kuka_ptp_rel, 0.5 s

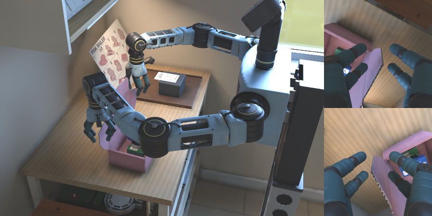R joints 88 28 -84 75 -93 95 80, 557 -138 190, 0 0 -100, -84 55 0, 34, tips 19 -25 131, 19 25 131, -19 25 131, -19 -25 131. L joints 83 32 -75 70 -99 98 64, 578 198 190, 0 0 -100, 89 45 0, 34, tips 19 25 131, 19 -25 131, -19 -26 131, -19 25 131. Torso joints 764. Base. Camera 70 1157 1062, 23 -79 -58, -96 -29 1

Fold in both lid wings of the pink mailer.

R: GRIP(16.3)
R: SET_thumb({thumb_x 0.0, thumb_y 5.9, thumb_z 0.0})
R: SET_index({index_x 0.0, index_y -4.1, index_z 0.0})
R: SET_middle({middle_x 0.0, middle_y -5.3, middle_z 0.0})
R: SET_ring({ring_x 0.0, ring_y 6.0, ring_z 0.0})
L: GRIP(16.4)
L: SET_thumb({thumb_x 0.0, thumb_y -4.5, thumb_z 0.0})
L: SET_index({index_x 0.0, index_y 5.2, index_z 0.0})
L: SET_middle({middle_x 0.0, middle_y 3.1, middle_z 0.0})
L: SET_ring({ring_x 0.0, ring_y -5.3, ring_z 0.0})
